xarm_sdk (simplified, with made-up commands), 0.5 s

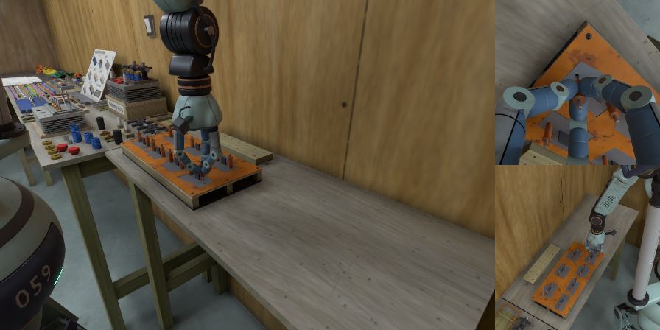R 261 242 41, 0 0 -100, -77 63 0, 3, tips 0 -8 145, 9 4 145, -9 6 146. Base. Camera 343 -292 289, 2 91 -42, 100 -3 -2
arm.set_servo_cartesian([261.0, 241.6, 41.5, 179.9, 0.3, -129.4])
arm.set_gripper_position(20)
arm.move_thumb(0.0, -7.8, 145.4)
arm.move_index(9.1, 4.1, 145.2)
arm.move_middle(-9.3, 6.4, 145.9)
base.move(0.0, 0.0, 0.0)

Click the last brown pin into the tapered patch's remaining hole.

arm.set_servo_cartesian([263.4, 241.9, 38.8, 179.9, 0.3, -129.4])
arm.set_gripper_position(45)
arm.move_thumb(0.0, 7.6, 136.1)
arm.move_index(-12.8, -4.9, 131.2)
arm.move_middle(13.1, -7.2, 128.9)
